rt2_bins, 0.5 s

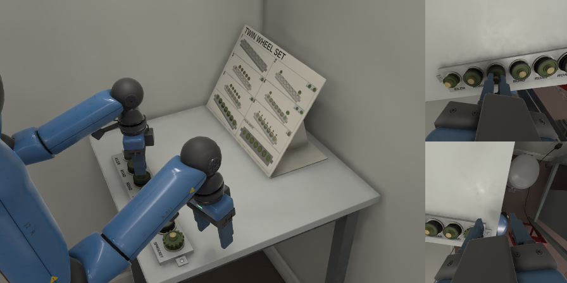R 436 -130 876, 11 4 -99, 26 -97 -1, 60. L 387 178 861, 0 0 -100, -43 -90 0, 14. Base. Camera 131 -712 1596, 38 71 -59, 87 -49 -4

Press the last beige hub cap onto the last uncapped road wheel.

0 144 93 129 122 147 128 93 128 128 125 128 128 128 255 128 128 128
